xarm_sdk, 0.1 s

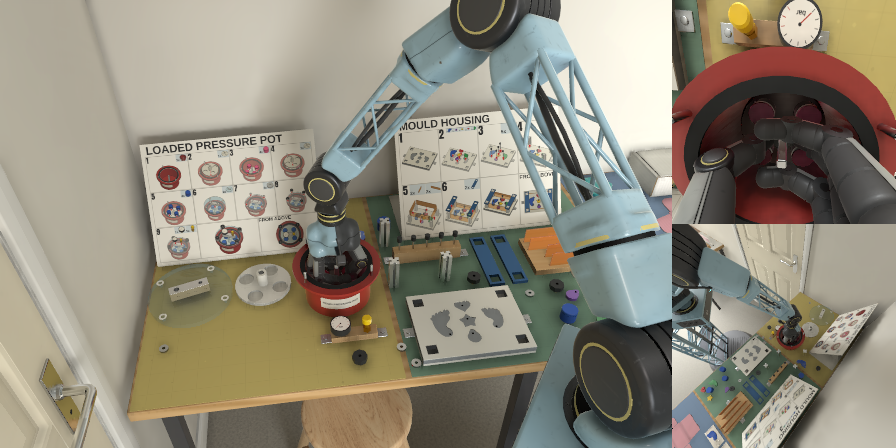R 663 -228 51, -1 0 -100, 77 64 -1, 20, tips 0 -24 177, 30 -20 143, 0 20 179, -30 -20 143. Camera 137 536 974, 43 -64 -64, -85 -53 -4
arm.set_servo_cartesian([663.4, -228.0, 51.3, -179.4, -0.2, 129.9])
arm.set_gripper_position(114)
arm.move_thumb(0.0, -24.1, 176.5)
arm.move_index(30.3, -20.4, 143.0)
arm.move_middle(0.0, 19.6, 179.2)
arm.move_ring(-30.3, -20.1, 143.3)

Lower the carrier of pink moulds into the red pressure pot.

arm.set_servo_cartesian([662.7, -228.5, 51.1, -179.8, -0.1, 129.8])
arm.set_gripper_position(36)
arm.move_thumb(0.0, -20.1, 174.5)
arm.move_index(30.3, -20.3, 143.5)
arm.move_middle(0.0, 17.6, 176.2)
arm.move_ring(-30.3, -20.0, 142.5)
